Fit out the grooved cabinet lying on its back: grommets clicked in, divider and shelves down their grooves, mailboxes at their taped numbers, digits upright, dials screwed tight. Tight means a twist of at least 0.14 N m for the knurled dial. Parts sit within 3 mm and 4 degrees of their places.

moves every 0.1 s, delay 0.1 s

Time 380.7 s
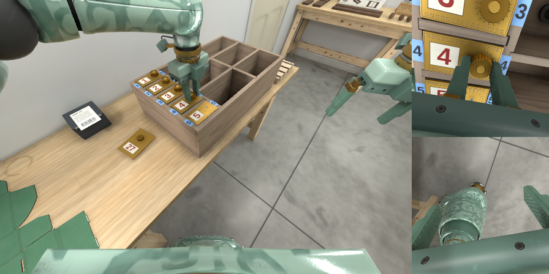C555 R594571314500600500598500480110e634536257 L487583349499600500575500566027e434516303 E500554

L500500500500554500500
L500500500500555500500
L500500500500555500500
L500500500500554500500
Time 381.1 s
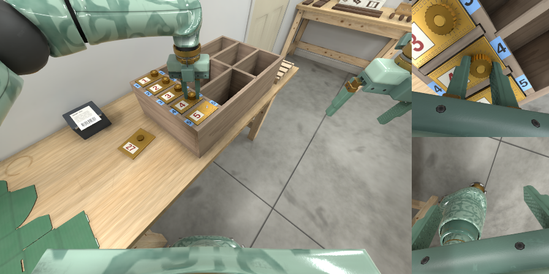C555 R594570314500600500598500480110e634536257 L487583349499600500598501480027e431524304 E500554

L501500500500553500500
L501500499500554500500
L501500499500554499500
L501500499500555499500
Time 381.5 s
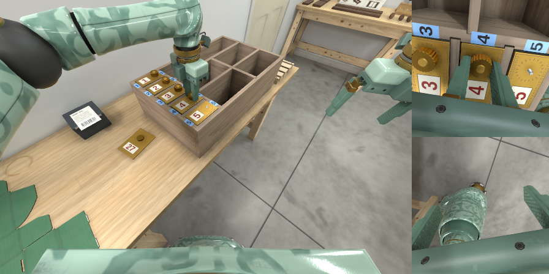C555 R594571314500600500598500480110e634536257 L487583349499600500554501416027e430530305 E500554

L501500499500555499500
L501500499500554500500
L501500498500554500500
L501500498500555499500
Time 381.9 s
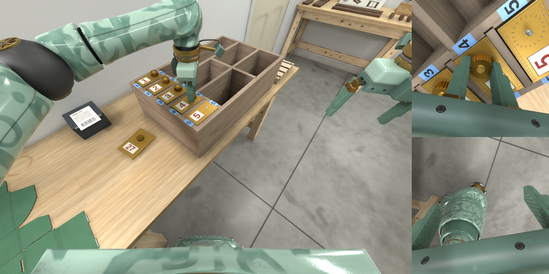C555 R594571314500600500598500480110e634536257 L487583349499600500486500401027e430535306 E500554

L501500498500555499500
L501500498500555500500
L501500498500554500500
L501500498500554499500
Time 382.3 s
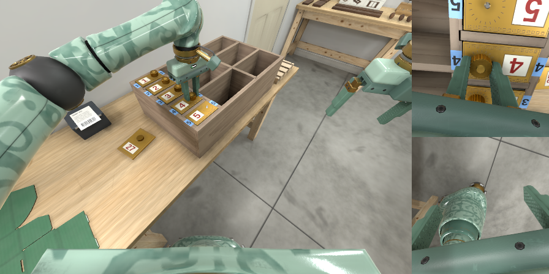C555 R594571314500600500598500480110e634536257 L487583349499600501413500450027e432543306 E500554

L501500498500555499500
L501501498500554500500
L501501498500554500500
L500501498499555500500
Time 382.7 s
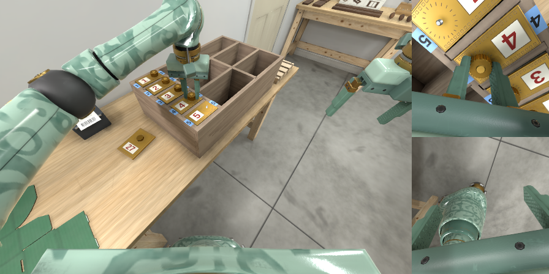C555 R594571314500600500598500480110e634536257 L487583349499600501404499528027e434549305 E500554

L500501498499555500500e503506499
L500501498500555499500e500502500
L500500498500555499500e498500500
L500500498500556500504
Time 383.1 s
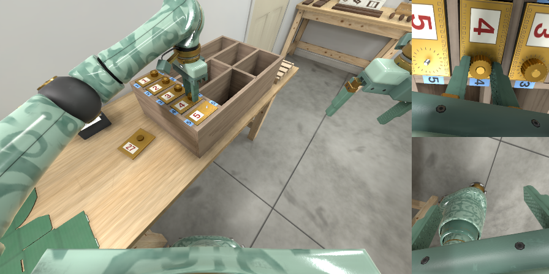C555 R594571314500600500598500480110e634536257 L487583349499600501445499583028e435550305 E500554

L500500498500555500500
L501500498499539500500
L501500498499517500500
hold
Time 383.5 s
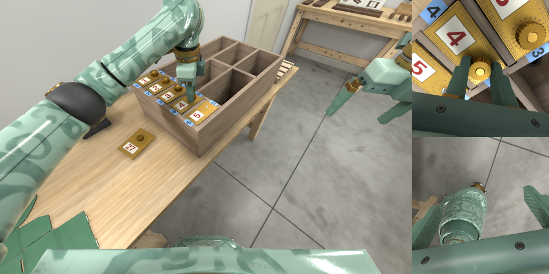C555 R594570314500600500598500480110e634536257 L487583349499600501506499600027e436553305 E500554

L501500498500501499504
hold
hold
L501500498500507500500
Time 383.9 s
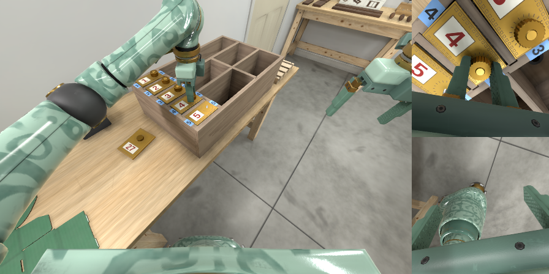C555 R594570314500600500598500480110e634536257 L487583349500600501508499600027e436553305 E500554

L501500498500513500500
L502500498499510500500
L502500498499505500500
hold
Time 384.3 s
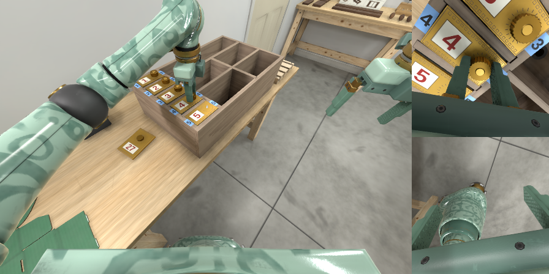C555 R594570314500600500598500480110e634536257 L487583349499600501520500598027e437554304 E500554

hold
L501500498500500500519
hold
hold
